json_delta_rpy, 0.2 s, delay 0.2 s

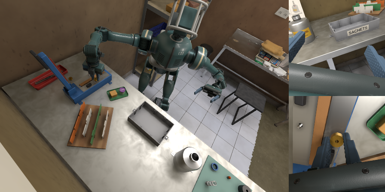R 459 -437 901, 0 1 -100, -4 100 1, 23. L 382 272 946, 75 -66 -6, -62 -66 -42, 110. Base. Camera 982 -134 1585, -59 3 -81, -21 96 19

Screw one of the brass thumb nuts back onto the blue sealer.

{"right": {"position": {"x": -0.1, "y": -0.1, "z": -3.8}, "grip": 0.00}}
